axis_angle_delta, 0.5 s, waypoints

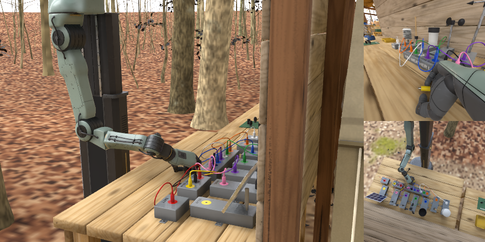R -85 479 4, -54 -19 -82, -44 89 8, 15, tips 22 33 128, 23 80 130, 8 53 89, -13 48 79. Base. Camera 1444 1177 625, -88 -41 -23, -42 91 -2

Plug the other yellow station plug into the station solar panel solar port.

position: 0.8 -0.3 0.0; rotation: -0.03 -0.01 1.00 7.4; gripper: 1.2; thumb: 0.0 0.1 0.0; index: 0.0 -0.1 0.0; middle: 0.0 0.0 0.0; ring: 0.0 0.0 0.1
